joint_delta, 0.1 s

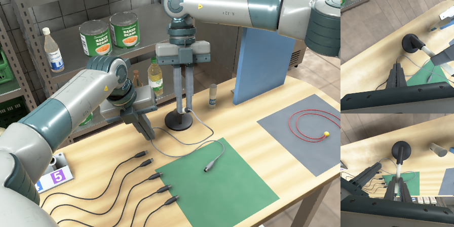R joints 87 17 -91 56 -68 97 60, 680 -97 114, -38 20 -90, -36 -93 -5, 13. L joints 79 17 -87 72 -89 71 -154, 707 -3 37, 0 -33 -95, -44 -85 29, 1. Torso joints 739. Camera 134 241 718, 63 -34 -70, -50 -87 -3

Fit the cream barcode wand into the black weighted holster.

R492482495449491501466487 L500500500500500500500499
